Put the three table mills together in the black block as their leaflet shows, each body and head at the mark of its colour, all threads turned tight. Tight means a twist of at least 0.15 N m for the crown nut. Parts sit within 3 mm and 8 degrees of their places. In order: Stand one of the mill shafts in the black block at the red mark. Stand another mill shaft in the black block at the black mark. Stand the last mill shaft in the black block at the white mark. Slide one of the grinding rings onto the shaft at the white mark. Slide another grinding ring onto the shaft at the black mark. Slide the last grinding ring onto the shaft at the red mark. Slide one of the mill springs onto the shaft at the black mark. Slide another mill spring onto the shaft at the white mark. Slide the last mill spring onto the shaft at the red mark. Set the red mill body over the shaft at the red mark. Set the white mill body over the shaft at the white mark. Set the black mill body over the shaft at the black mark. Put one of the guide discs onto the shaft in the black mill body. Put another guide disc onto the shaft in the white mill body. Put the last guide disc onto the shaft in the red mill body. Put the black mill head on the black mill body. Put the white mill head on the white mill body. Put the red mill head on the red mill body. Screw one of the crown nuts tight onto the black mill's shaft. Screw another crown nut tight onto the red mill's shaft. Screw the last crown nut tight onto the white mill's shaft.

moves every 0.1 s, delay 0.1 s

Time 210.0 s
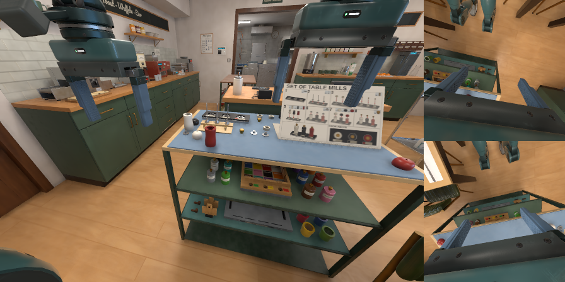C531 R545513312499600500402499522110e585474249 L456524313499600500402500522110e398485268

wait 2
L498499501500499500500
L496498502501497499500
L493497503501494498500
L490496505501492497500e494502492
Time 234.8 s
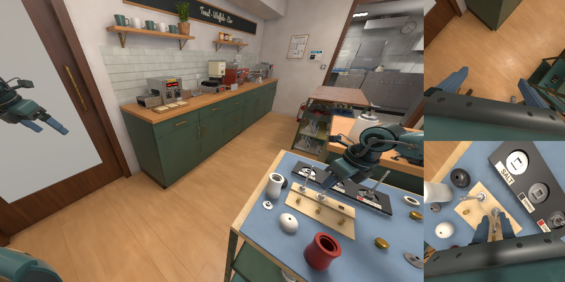C531 R599590332492598519594500535024e626522251 L354556365507593537598500481110e379520278

R500500500500500500476
hold
R500500500
hold
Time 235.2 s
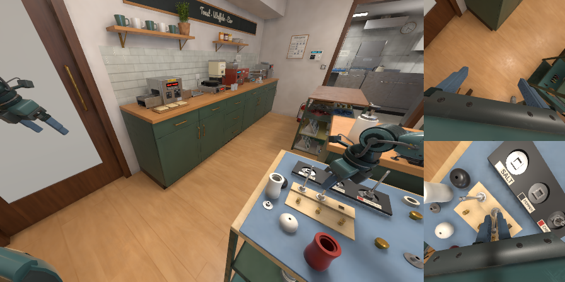C531 R599591333492598520594500535010e626522251 L354556365507593537598500481110e379520277

hold
hold
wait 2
R500492500
R502483500
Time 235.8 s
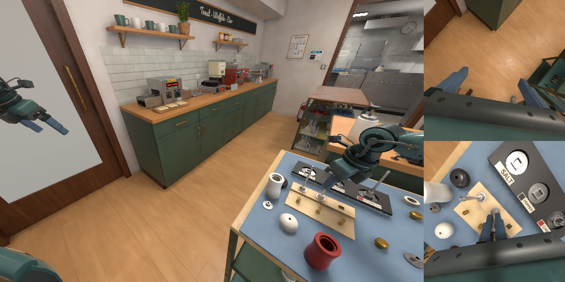C531 R599591333493598520594500535005e626522251 L354556365507593537598500481110e379520277

R511475503502501500500
R522474506504502500500e502493491
R535482510505502500500e503496490
R542492512507502500500
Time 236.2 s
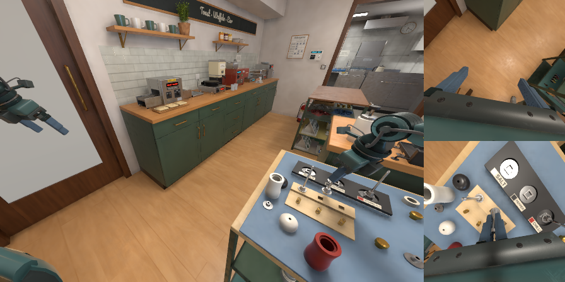C531 R604582334493597522594499533005e626520249 L354556365507593537598500481110e379520278

R545501512507503501500
R543505511507503500500
R533505509506502500500
R522504506504501500500
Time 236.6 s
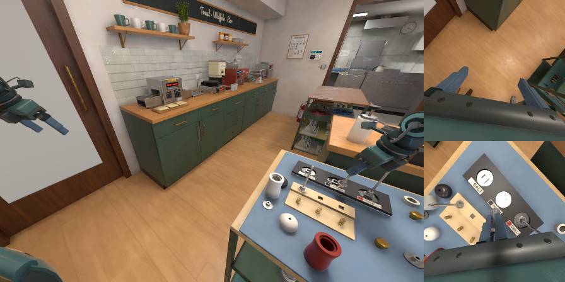C531 R622581339493595532595497530005e628523246 L354556365507593537598500481110e379520278

R511502503502501500500
hold
hold
hold
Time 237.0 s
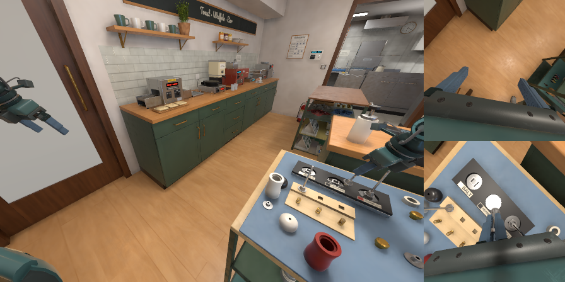C531 R628582340493593535596496528005e629525246 L354556365507593537598500481110e379520278

R497502508
R495505515
R493507519
R494507518
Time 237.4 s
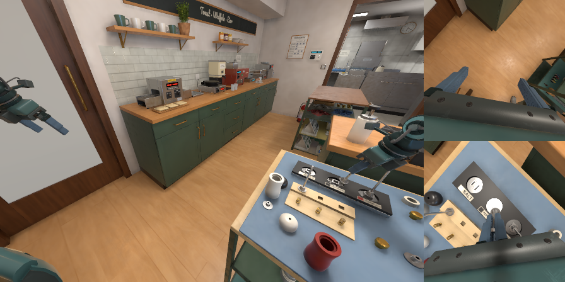C531 R627583344493593535596496528005e628525249 L354556365507593537598500481110e379520277

R496506511
R499505504
R500503500
R500502499
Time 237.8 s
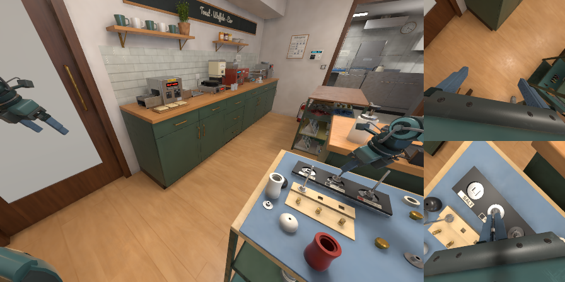C531 R625586348493593535596496528005e625526254 L354556365507593537598500481110e379520278

R500502498
R500502497
R500502496
R500502496
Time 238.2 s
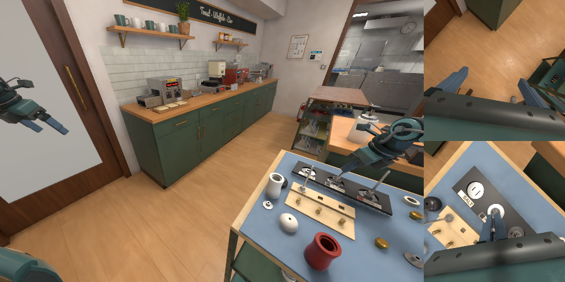C531 R625586348493593536596496528005e626526253 L354556365507593537598500481110e380520278

R500502496
R501502496
R501503497498500500500
R500503499496500500500
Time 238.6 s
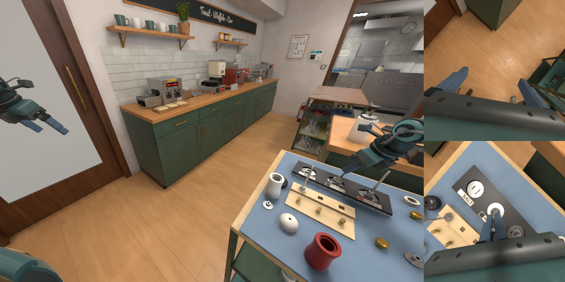C531 R625586347494593537596495528005e626526252 L354556365507593537598500481110e380520277

R500504502493500500500
R500504504491500500500
R500503503
R500500501497500500500
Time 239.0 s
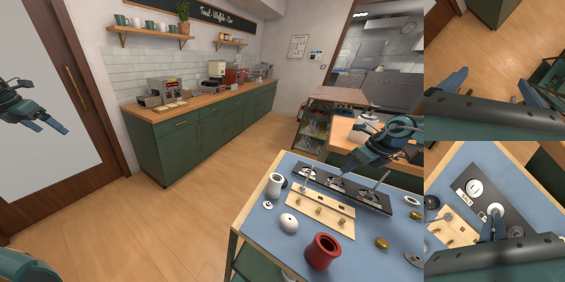C531 R625587348493596529596498529005e624526257 L354556365507593537598500481110e379520277

hold
hold
R500501501497500500500
R500502503495500500500
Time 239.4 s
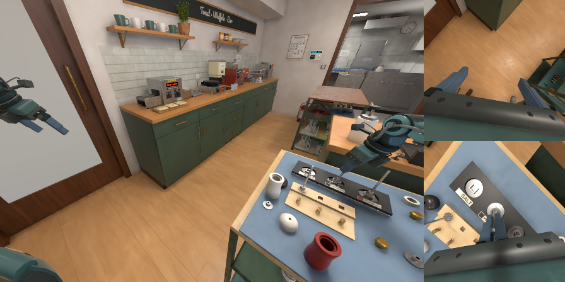C531 R625587348493596528596498529005e623526258 L354556365507593537598500481110e379520277

R500503503494500499500
R500503503495500499500
hold
R500501501
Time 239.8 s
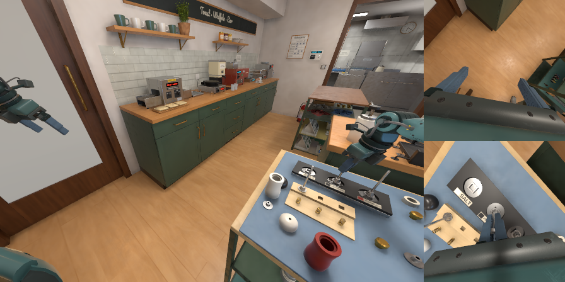C531 R625588350494598520596500529005e619527264 L354556365507593537598500481110e380520278

hold
hold
R500501501500500500513
hold
hold
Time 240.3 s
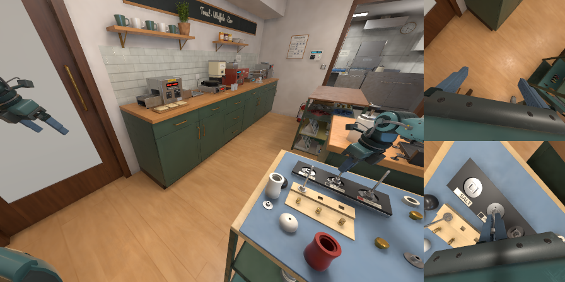C531 R625588350494598520596500529008e619527265 L354556365507593537598500481110e380520278

R500500500
R500498500
R500490500
R500480500
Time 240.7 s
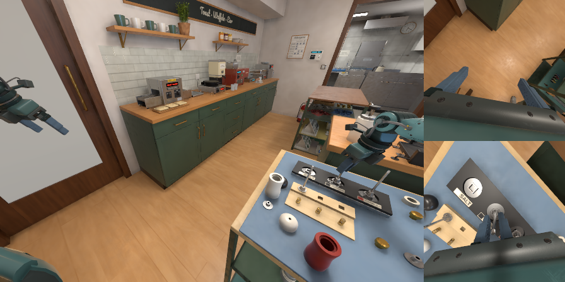C531 R625588350494598520596500529018e619527265 L354556365507593537598500481110e379520278

R500465500
R499454500500501500500
R495449499500502500500e493476499
R489453497500504500503
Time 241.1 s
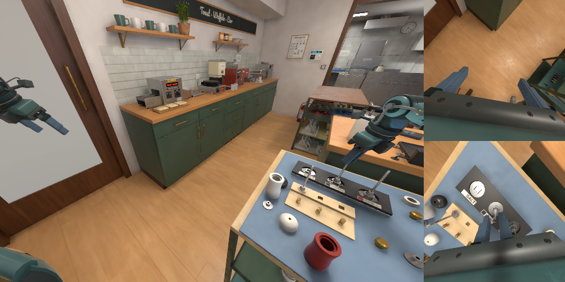C531 R625575350494598520596500529018e618522264 L354556365507593537598500481110e379520278

R473473493500509500500
R459495488500515500500
R452508486500517500500
R451511486500517500503
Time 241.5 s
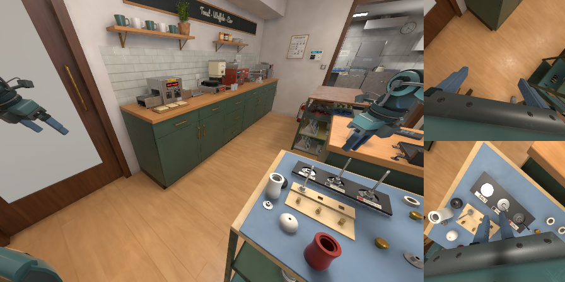C531 R614563347497598521599500516021e617513260 L354556365507593537598500481110e379520278

R451513486500517500500e496488497
R454512487500516500500
R464509489499513501500
R476506493499509501500
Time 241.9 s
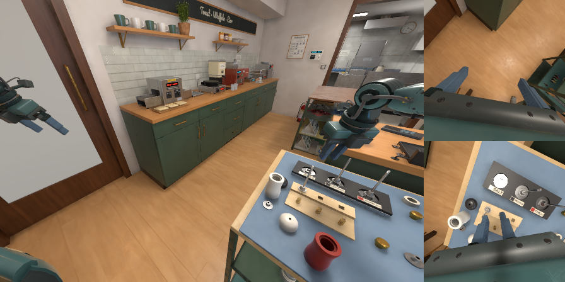C531 R594567341502598521600499492024e617509258 L354556365507593537598500481110e380520278

R487504496500505500500
hold
hold
hold
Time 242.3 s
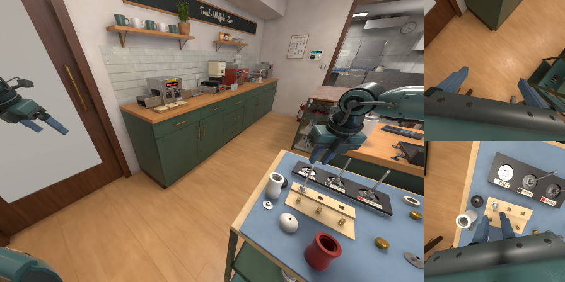C531 R587569339504598521599499483024e615507259 L354556365507593537598500481110e380520278

hold
R501507504
R501516508
R501527508
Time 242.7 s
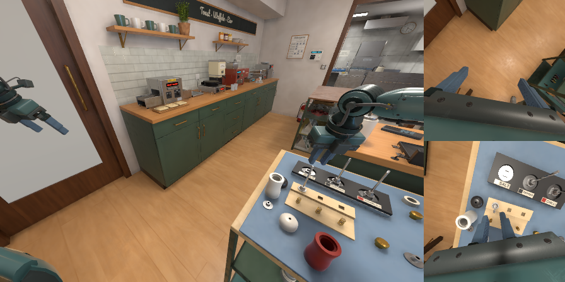C531 R587571340504598521599500483024e615508260 L354555365507593537598500481110e380520278

R500534505
R500536501
R500533500
R500524500
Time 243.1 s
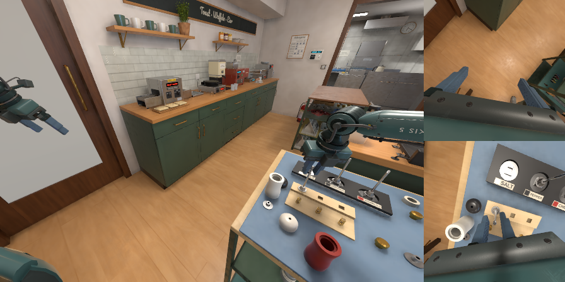C531 R587585342504598520599500483024e615513263 L354556365507593537598500481110e380520278

R500515500
hold
R500502500
hold
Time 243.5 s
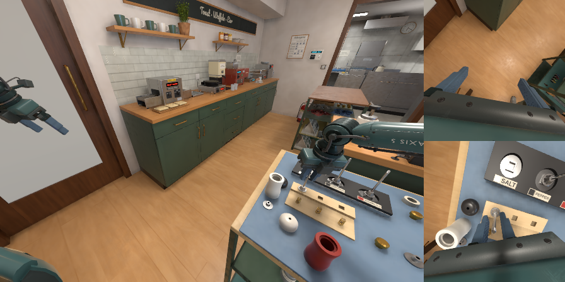C531 R587591342504598521599500483024e615516265 L354556365507593537598500481110e380520278

R500500500500500501476
hold
R500499500500500500500
hold
hold
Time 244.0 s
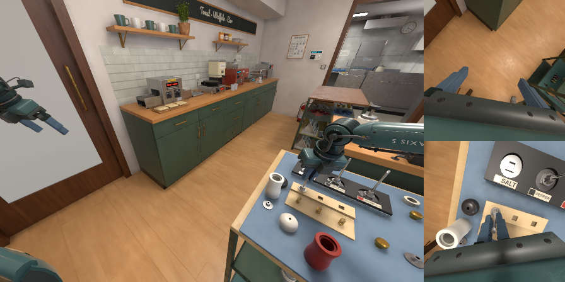C531 R587591342503598521599500483006e615516264 L354556365507593537598500481110e379520278

R500500500
hold
hold
R500489500
R502477502
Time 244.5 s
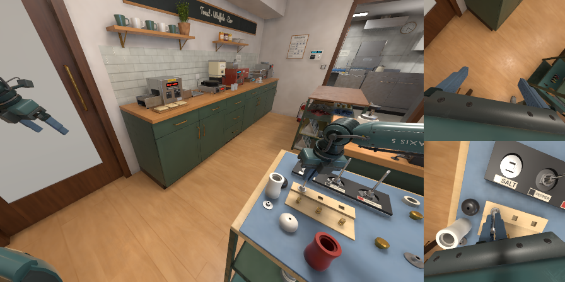C531 R587590342504598520599500483006e615516264 L354556365507593537598500481110e380520278

R512466509503501500500
R524465518506502501500
R536479527509503501500
R542498531510504500500
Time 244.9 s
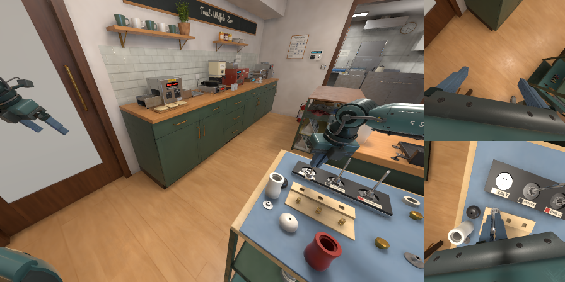C531 R594577347503596526598502481006e616513262 L354556365507593537598500481110e380520278

R533512524508503500500
R520516515505502500500
R508512506
hold
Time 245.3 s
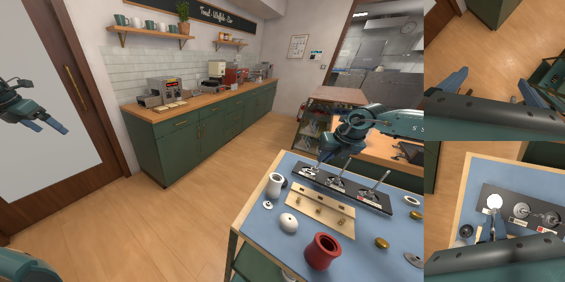C531 R606582356504594535597504477006e617518263 L354556365507593537598500481110e379520278

R500500500
hold
R500500501
R500502508
R502505515
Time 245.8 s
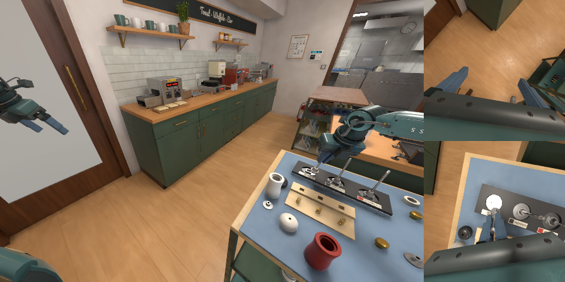C531 R607582356504594535597504477006e617519263 L354556365507593537598500481110e379520278

R502506518
R503506517
R502505511
R500504504501500500500
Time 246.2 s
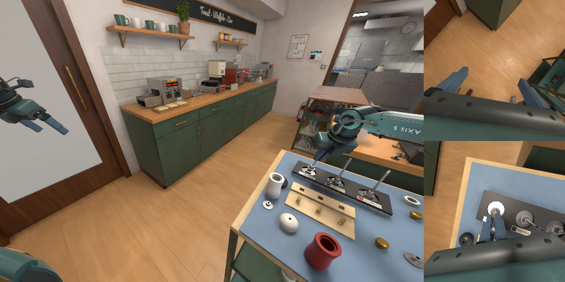C531 R608584363504594535597504477006e613522269 L354556365507593537598500481110e380520277

R500503500
hold
R500501499
R500500498
